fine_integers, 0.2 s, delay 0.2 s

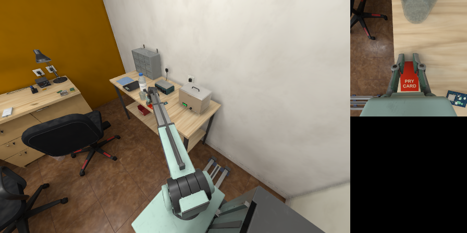R 871 -399 19, 47 1 -88, 2 -100 0, 21. Camera 10 111 806, 48 -51 -72, -73 -68 0
87072,-39906,1916,-30427,-254,-7568,2086

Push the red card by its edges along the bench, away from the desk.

77845,-39996,1710,-30426,-487,-7393,2084
